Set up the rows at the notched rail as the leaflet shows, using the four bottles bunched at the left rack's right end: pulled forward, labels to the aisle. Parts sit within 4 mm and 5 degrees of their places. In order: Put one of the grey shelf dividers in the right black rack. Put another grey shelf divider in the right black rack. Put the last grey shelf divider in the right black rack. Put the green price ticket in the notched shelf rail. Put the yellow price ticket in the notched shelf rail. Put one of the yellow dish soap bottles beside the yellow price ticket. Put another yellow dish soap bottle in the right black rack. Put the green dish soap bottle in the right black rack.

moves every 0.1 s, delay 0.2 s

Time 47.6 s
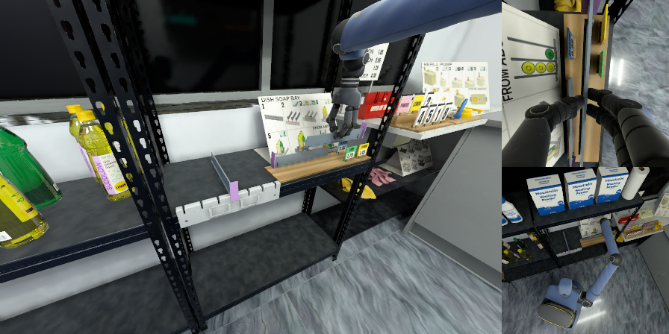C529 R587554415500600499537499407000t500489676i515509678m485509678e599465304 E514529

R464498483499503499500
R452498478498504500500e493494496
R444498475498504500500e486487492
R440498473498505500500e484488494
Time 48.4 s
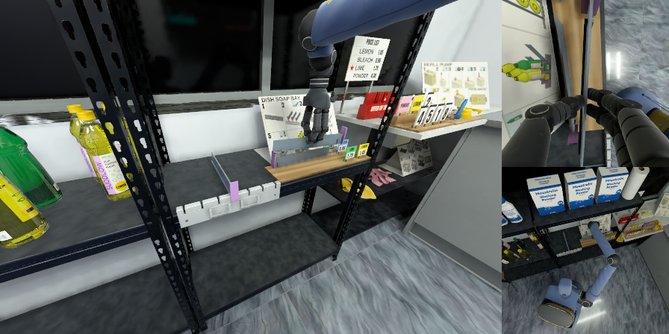C529 R548554398502600496524495403000t500489676i515509678m485509678e593457299 E514529

R437498478499517501500e482501508
R437499480499519501500e478500507
R437500482499521501500e477500508
R437499483499524501500e479506513
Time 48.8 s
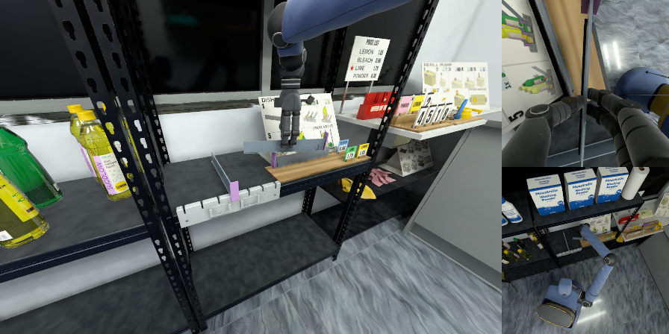C529 R522554389501600495500495400000t500489676i515509678m485509678e583455300 E514529

R437499485500526501500e477505512
R438499486500527501500e474504511
R437498485500528501500e475508514
R437499485500528501500e473508513
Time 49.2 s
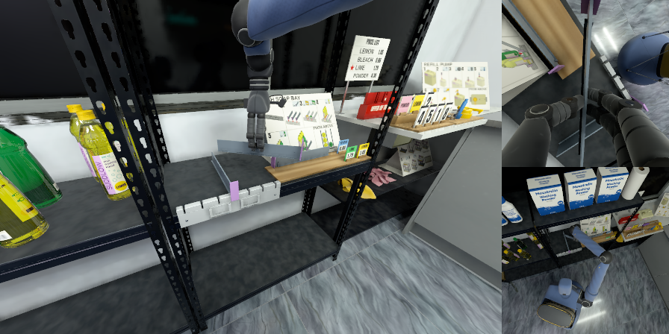C529 R496554382499600494464495407000t500489676i515509678m485509678e572455303 E514529

R437499486500528501500e469505510
R437499485500528501500e468508512
R439500485500527501500e469513515
R441501486500526501500e467511511
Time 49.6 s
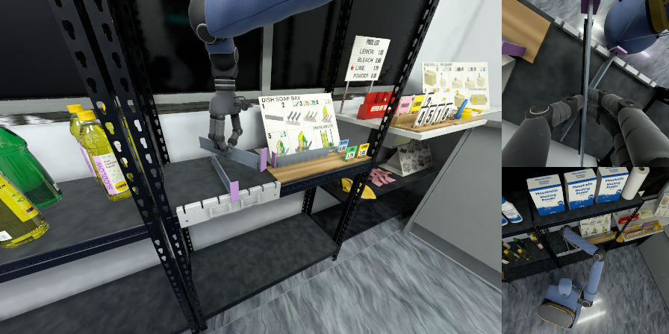C529 R474554377498600495433495426000t500489676i515509678m485509678e563457306 E514529

R449506488500523501500e469506506
R460513490500518501500e478510509
R476523494500511501500e491516515
R488529497500505501500
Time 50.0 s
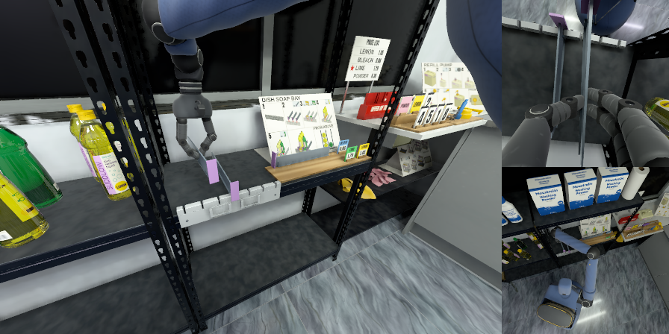C529 R449557372496600497410495456000t500489676i515509678m485509678e546461311 E514529

R497527498500502501500
R499521498
R500511499
R500503499
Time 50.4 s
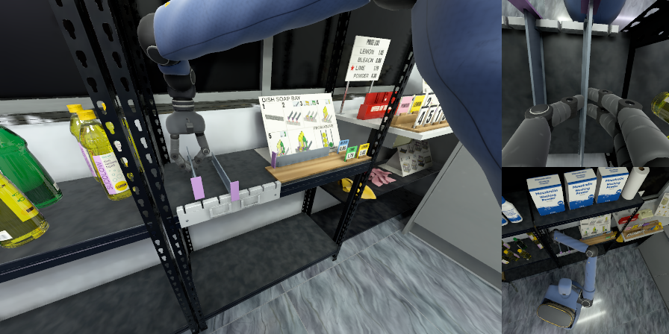C529 R446569371495600497408494461000t500489676i515509678m485509678e546467317 E514529

hold
hold
R501504502
R502509504500500501500
